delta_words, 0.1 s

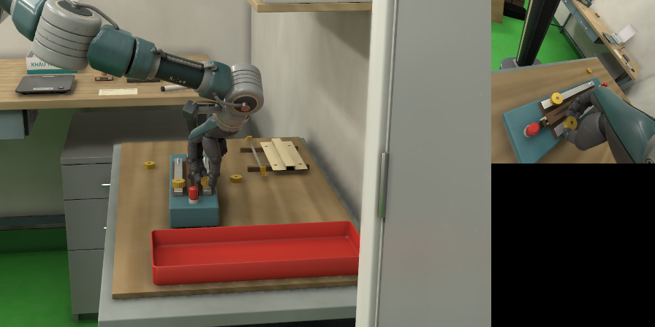R -74 541 1497, 1 100 0, -59 0 81, 17, tips 14 29 124, 25 60 125, 7 62 125, -10 43 56, -22 42 51. Base. Camera 623, 0 32 95, 100 0 0

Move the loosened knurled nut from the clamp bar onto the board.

R away 1 ccw 28 close 15t499517495i498492497m500492497r500499500l501499501 B500500500
